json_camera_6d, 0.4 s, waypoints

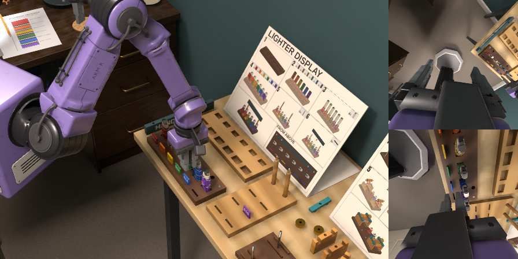R -15 89 1538, 1 72 69, 86 -36 37, 14. L -276 -295 1615, 0 72 69, 86 35 -37, 94. Base. Camera 1225, 0 -72 -69
{"right": {"position": [-0.015, 0.089, 1.538], "rotation": [-0.514, -0.592, 0.621, 0.858, -0.359, 0.368], "gripper": 0.014}, "left": {"position": [-0.276, -0.295, 1.615], "rotation": [0.512, -0.593, 0.621, 0.859, 0.353, -0.371], "gripper": 0.094}, "base": [0.000, 0.000, 0.000]}

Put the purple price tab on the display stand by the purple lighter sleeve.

{"right": {"position": [0.110, 0.149, 1.472], "rotation": [-0.513, -0.592, 0.622, 0.858, -0.355, 0.371], "gripper": 0.014}, "left": {"position": [-0.275, -0.295, 1.615], "rotation": [0.512, -0.594, 0.620, 0.859, 0.353, -0.371], "gripper": 0.094}, "base": [0.000, 0.000, 0.000]}
